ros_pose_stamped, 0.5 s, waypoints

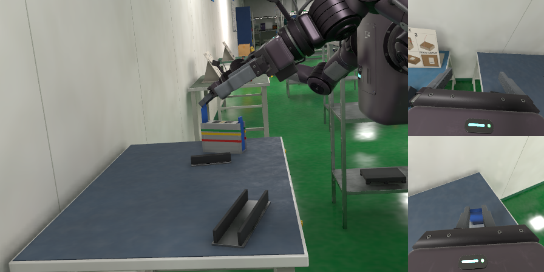R 590 -724 204, 74 -30 -61, -38 -93 -1, 27. L 452 316 401, 85 -18 -49, -18 -98 6, 110. Base. Camera 430 1146 502, 9 -97 -23, -99 -7 -8
right_pose: {position: {x: 0.5901, y: -0.7242, z: 0.2036}, orientation: {x: 0.879, y: -0.173, z: 0.436, w: 0.083}}
right_gripper: {position: 0.0270}
left_pose: {position: {x: 0.4518, y: 0.3163, z: 0.4010}, orientation: {x: 0.860, y: -0.061, z: 0.502, w: 0.070}}
left_gripper: {position: 0.1100}
base: {forward: 0.0000, left: 0.0000, turn_left: 0.000}

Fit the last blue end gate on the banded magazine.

right_pose: {position: {x: 0.5897, y: -0.7231, z: 0.1437}, orientation: {x: 0.878, y: -0.174, z: 0.439, w: 0.085}}
right_gripper: {position: 0.0440}
left_pose: {position: {x: 0.4519, y: 0.3165, z: 0.4009}, orientation: {x: 0.860, y: -0.061, z: 0.502, w: 0.071}}
base: {forward: -0.0002, left: 0.0000, turn_left: 0.000}
